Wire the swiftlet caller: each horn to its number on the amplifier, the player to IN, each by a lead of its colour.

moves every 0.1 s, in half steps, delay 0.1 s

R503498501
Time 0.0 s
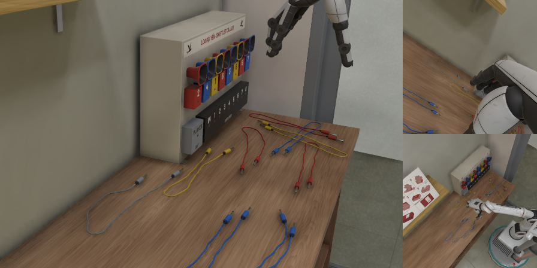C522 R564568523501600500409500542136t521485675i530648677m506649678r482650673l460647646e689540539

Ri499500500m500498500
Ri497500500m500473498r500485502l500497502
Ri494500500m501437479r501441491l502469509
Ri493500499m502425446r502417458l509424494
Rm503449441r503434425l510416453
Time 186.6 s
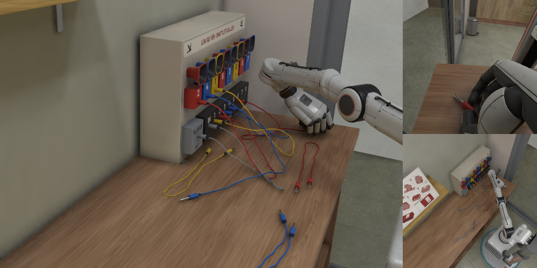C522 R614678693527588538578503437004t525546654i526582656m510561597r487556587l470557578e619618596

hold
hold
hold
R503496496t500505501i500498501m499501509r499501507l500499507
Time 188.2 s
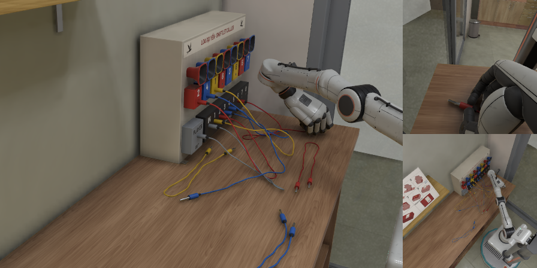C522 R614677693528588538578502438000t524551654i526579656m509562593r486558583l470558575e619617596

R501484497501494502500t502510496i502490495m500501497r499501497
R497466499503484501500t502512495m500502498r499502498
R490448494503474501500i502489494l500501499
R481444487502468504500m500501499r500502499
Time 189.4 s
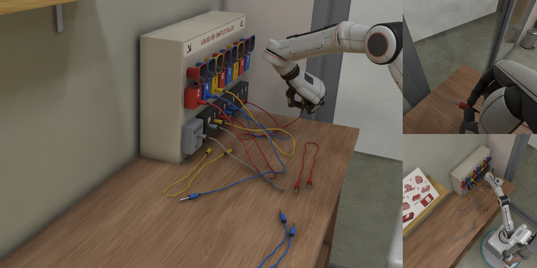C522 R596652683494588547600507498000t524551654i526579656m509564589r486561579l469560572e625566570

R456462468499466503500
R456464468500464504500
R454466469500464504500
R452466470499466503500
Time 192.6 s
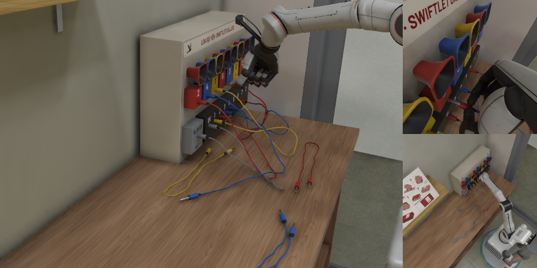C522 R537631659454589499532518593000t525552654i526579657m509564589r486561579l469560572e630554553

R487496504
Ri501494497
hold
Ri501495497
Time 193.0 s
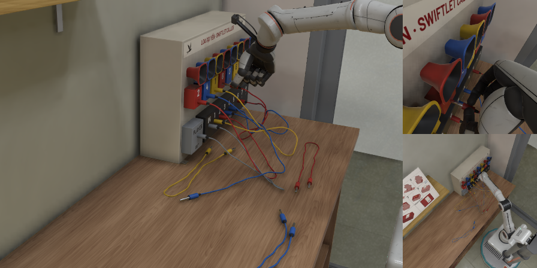C522 R535631660454589499532518593000t525551654i526579657m509564589r486561579l469560572e629555554

hold
hold
hold
R502498499
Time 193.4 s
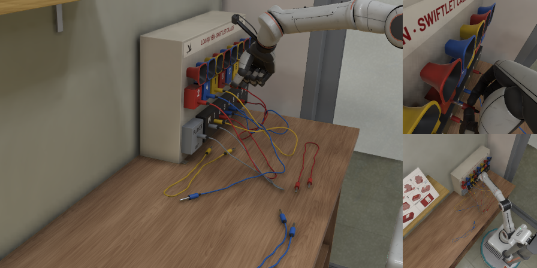C522 R535631660454589499532518593000t525551654i526579657m509564589r486561579l469560572e629555554

hold
R500498500
hold
Ri501494497
Ri501495497
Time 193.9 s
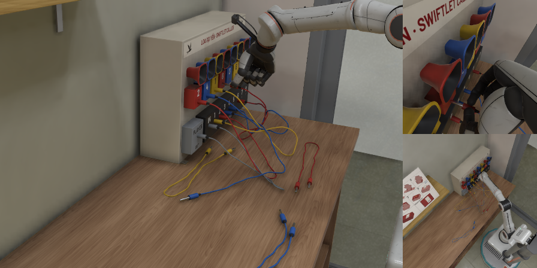C522 R535631660454589499532518593000t525551654i526579657m509564589r486561579l469560572e629555554

R502498499i501494497
Rt501508497i501493496
R504498498498502496500t501506497
R505496496498504492500t501505498i501495497
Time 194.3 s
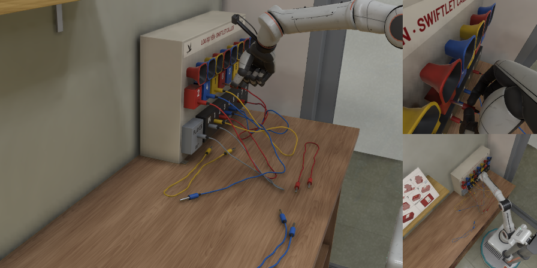C522 R535631660454589499532518593000t525552655i526579657m509564589r486561579l469560572e628555554

R503496496497506490500
R501498497497506490500t501506498i501494497
R499500498497504493500
R497498499t500505498i501495497
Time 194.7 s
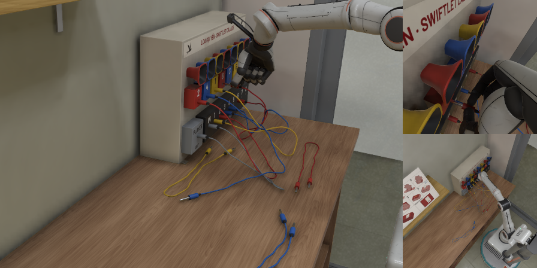C522 R535631660461592499537517591000t525552655i526579657m509564589r486561579l469560572e625557556

R494498501
R492498502
R494498501
hold
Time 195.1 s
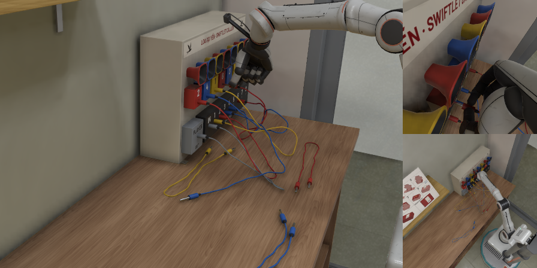C522 R534631661461592498537517591000t524552655i526579657m509564589r486561579l469560572e624558557

R502498499
hold
hold
R498498501502500504500
R495498503503500507500
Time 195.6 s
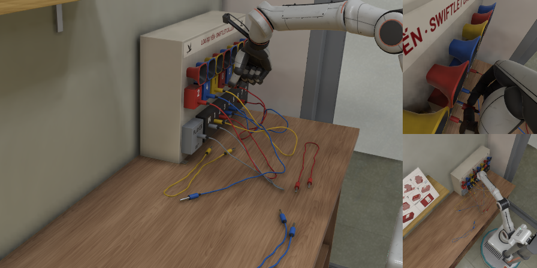C522 R533631661461592499537517591000t524552655i526579657m509564589r486561579l469560572e624558557

R495500503504498509500
R494498501506496513500
R494498501506496517500
R494498501506498517500t502506497i501493497
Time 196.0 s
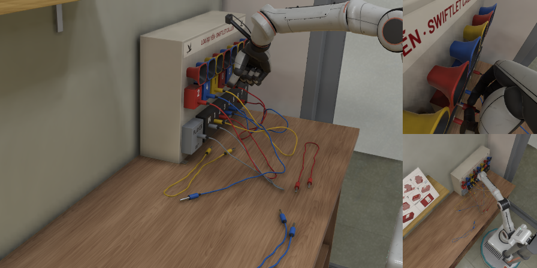C522 R531631662453588501534517593000t524552655i526579656m509564589r486561579l469560572e627556555

R496498502i501494497
R498500501502500504500t502507497i501493496
Rt502508497i502492496
Rt502510496i502491495
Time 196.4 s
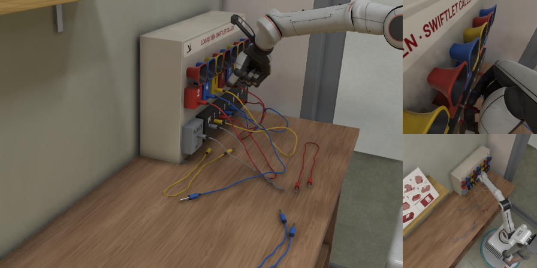C522 R530631662448585502532517593000t524551654i526579656m509564589r486561579l469560572e628555554

R500498500t502513494i502488493m500500501
R498496501t503520490i503481489r500500501l501499501
R497496499498498501500t504523488i505479487
R497496499i504478486r499500500
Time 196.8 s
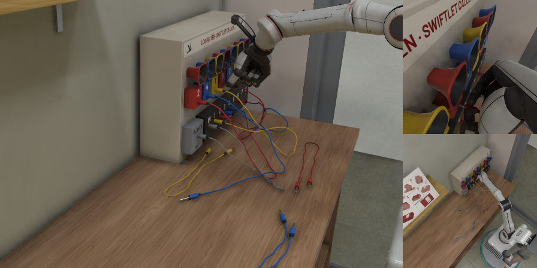C522 R530630662448585502532517593000t524552655i528579657m509564590r486561580l469559573e628555555

R497496499t504524487m500500499l500500499
R497496499t505521488i504479487r500501499
R496498500t505524487i505477486r500501499
R494498501
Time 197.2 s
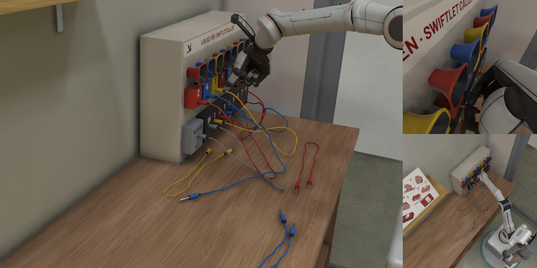C522 R530630662447585501532518593000t524552655i527579657m509564589r486561580l469559572e628556555

R492496502
R490498503t506524487
R490498503
R490498503501500502500
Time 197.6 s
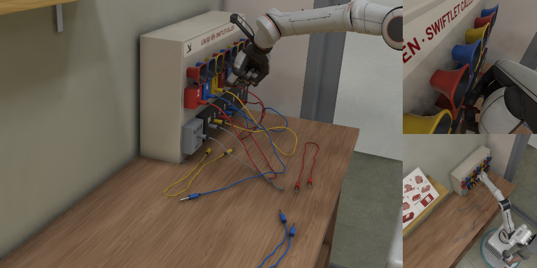C522 R529630663447585501532518593000t523552655i526579657m509564589r486561579l468559572e627556556

R488498503
R502498499
R504498498
hold
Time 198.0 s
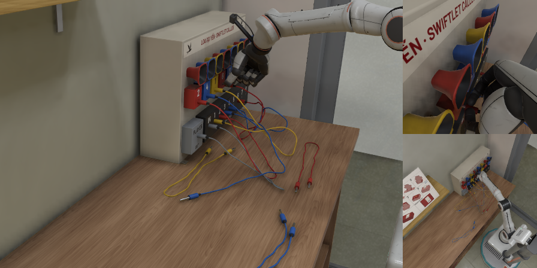C522 R529630663447585502531518593000t523552655i526579658m509564589r486561579l468559572e627556555

hold
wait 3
R497498499501500502500
R494498501
R490498503
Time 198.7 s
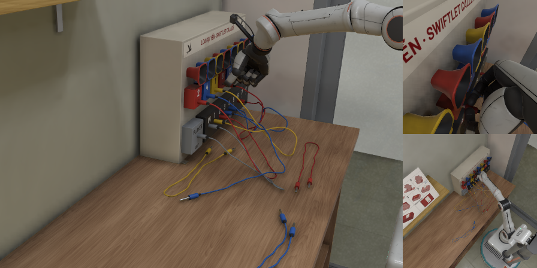C522 R528630663446584502532518593000t523552655i526579658m509564589r486561579l468559572e627556555

R488498503501500502500
R487498504
R487496504502498504500
R487496504
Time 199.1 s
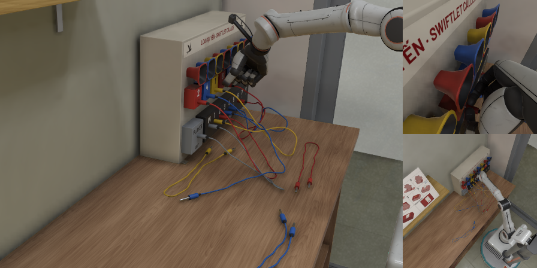C522 R527630663445584502531518593000t523552655i526579658m509564589r486561579l468559572e626557556

R488496503
hold
hold
hold
R500500500500500500500
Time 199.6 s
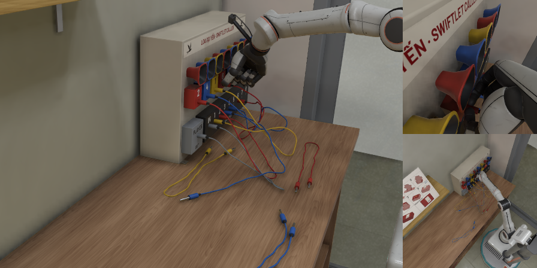C522 R526630663445583502532518593000t523552655i526579657m509564589r486561579l468559572e626557556

hold
Rt504523487
hold
R502498499500500500500
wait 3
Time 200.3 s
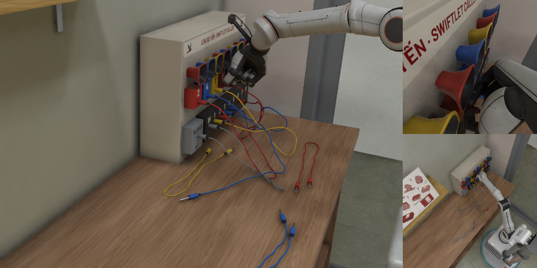C522 R526630663445584503532518593000t523552655i526579657m509564589r486561579l468559572e626557556

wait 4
Rt504522488i505479486
R500498500t502511495i502489494
R495496503501498502500t500499500i500499500r501500500l499500500
R492496502i500501500
Rt500498500i500502500
Rt500498500i499503500r499500500l501500500
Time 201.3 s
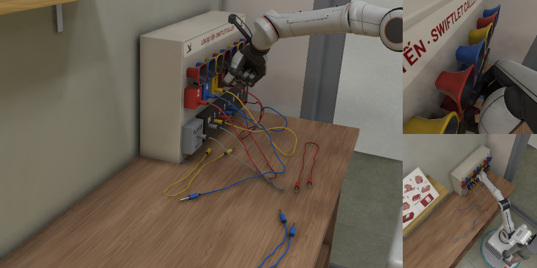C522 R526630664445583503532518593000t523550655i526579657m509564589r487561580l467559572e626557556

Rt500497500i499505501
Rt501494500i499510501m500500503r499498506l502497503
Rt501496500i499510501m500499508r500498505l501498504
R495496503t501499500i499510501m500499508r500496506l501498508
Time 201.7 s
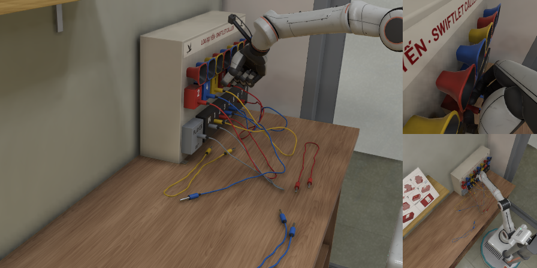C522 R526630663445583503532518593008t524545655i526584655m509563593r486559584l469557575e626557556

Ri499508502m500499506r500498507l501499505
Rt501502500m500500503r500499506
Rm500500503r500501505l501500502
R500498500502500499500t501503499i499504502m500499507r500500504l501500505
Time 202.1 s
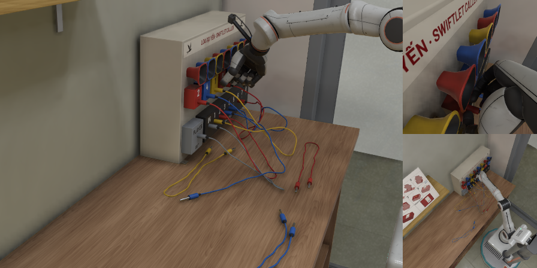C522 R526630663445583503532518593008t524546655i525588655m509563599r486557591l469556580e626557556

R507498497503500496500t501506498i500498500m500499504r500501500l501500502
R516500492504502494500t501509496i501492497m500500498r500500496l500501497
R522500490504504494500t501512495i502487495m500500495l501501496
R522498490504504494500t501509496i502492496m500500495r500500496l501501496
